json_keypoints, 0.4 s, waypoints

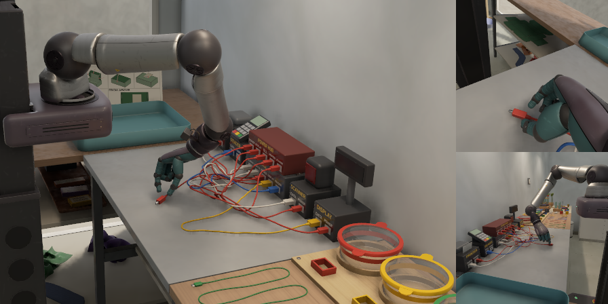R 309 -5 35, -31 -18 -93, -52 85 0, 11, tips 15 28 124, 15 65 126, 6 44 74, -10 40 66, -21 39 60. Base. Camera -267 -1593 799, 41 84 -36, 91 -42 4
{"arm": {"points": [346.2, 17.0, 146.9, 317.4, -18.3, 34.8, 301.2, 8.2, 34.9], "thumb": [15.1, 28.4, 124.1], "index": [15.4, 65.4, 125.6], "middle": [6.2, 43.6, 74.4], "ring": [-9.6, 39.9, 66.4], "little": [-21.1, 38.9, 59.6]}, "base": [0.0, 0.0, 0.000]}

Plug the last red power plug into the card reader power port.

{"arm": {"points": [337.9, 13.5, 130.1, 311.4, -20.9, 17.1, 295.0, 5.5, 17.2], "thumb": [15.4, 28.4, 124.1], "index": [15.3, 65.5, 125.6], "middle": [6.1, 43.6, 74.5], "ring": [-9.7, 39.9, 66.3], "little": [-20.9, 38.8, 59.7]}, "base": [0.1, 0.1, 0.000]}
